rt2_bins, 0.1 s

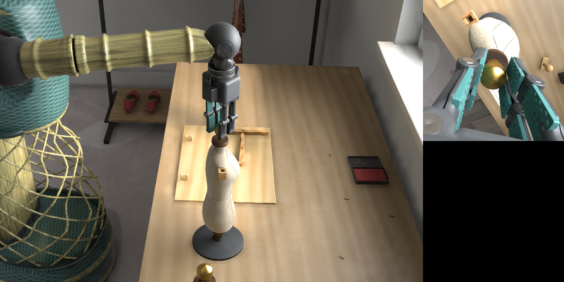R 836 -452 408, 1 0 -100, 83 -56 1, 27. Base. Camera 1039 -1628 1220, -15 80 -58, 98 20 1

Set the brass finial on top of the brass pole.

0 129 128 128 128 128 86 255 128 128 128
